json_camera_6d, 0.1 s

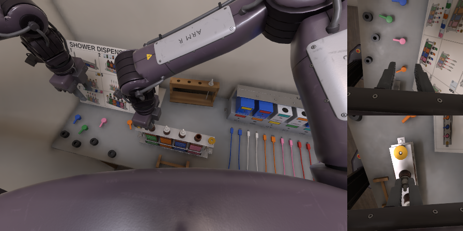R -87 31 573, 0 48 88, 30 -84 46, 12. L -326 -84 562, 0 48 88, 21 -86 47, 35. Base. Camera 679, 0 -48 -88
{"right": {"position": [-0.087, 0.031, 0.573], "rotation": [-0.954, -0.262, 0.145, 0.300, -0.837, 0.458], "gripper": 0.012}, "left": {"position": [-0.326, -0.084, 0.562], "rotation": [-0.979, -0.181, 0.097, 0.205, -0.859, 0.470], "gripper": 0.035}, "base": [0.000, 0.000, 0.000]}

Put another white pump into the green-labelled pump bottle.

{"right": {"position": [-0.087, 0.033, 0.577], "rotation": [-0.954, -0.263, 0.143, 0.300, -0.837, 0.457], "gripper": 0.009}, "left": {"position": [-0.326, -0.083, 0.561], "rotation": [-0.979, -0.181, 0.098, 0.205, -0.859, 0.470], "gripper": 0.035}, "base": [0.000, 0.000, 0.000]}
